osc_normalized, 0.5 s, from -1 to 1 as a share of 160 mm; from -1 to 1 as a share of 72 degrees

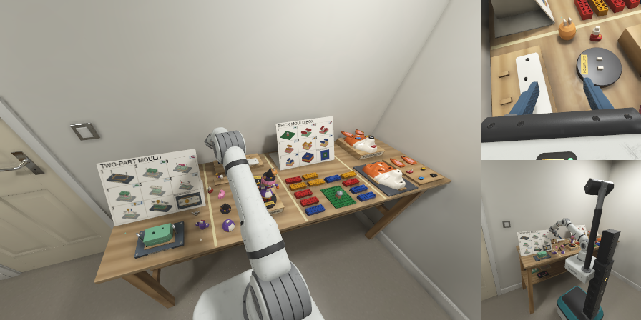R 695 -168 93, -25 -69 -68, -95 32 3, 70. Base. Camera 3 119 715, 72 -29 -63, -37 -93 0

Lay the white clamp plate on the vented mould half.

[0.244, -0.178, -0.132, -0.003, -0.008, 0.129, -0.27, 0.000, 0.000, 0.000]
